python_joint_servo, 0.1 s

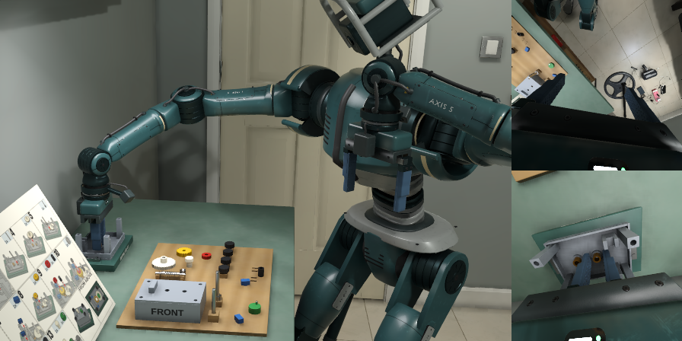R joints 85 45 -109 58 99 -69 52, 560 -397 38, 0 0 -100, 64 77 0, 22. L joints 109 67 -79 130 115 -106 68, 308 249 314, 0 0 -100, 0 100 0, 110. Torso joints 364. Base. Camera 1094 943 671, -58 -76 -30, -80 59 3
right.servo_j([1.477, 0.785, -1.896, 1.006, 1.731, -1.208, 0.899])
right.gripper.move(0.022)
left.servo_j([1.909, 1.162, -1.381, 2.264, 2.009, -1.857, 1.180])
left.gripper.move(0.110)
torso.move(0.364)
base.move(0.000, 0.000, 0.000)

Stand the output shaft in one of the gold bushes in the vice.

right.servo_j([1.505, 0.801, -1.891, 1.038, 1.724, -1.234, 0.914])
left.servo_j([1.910, 1.163, -1.381, 2.265, 2.009, -1.857, 1.180])
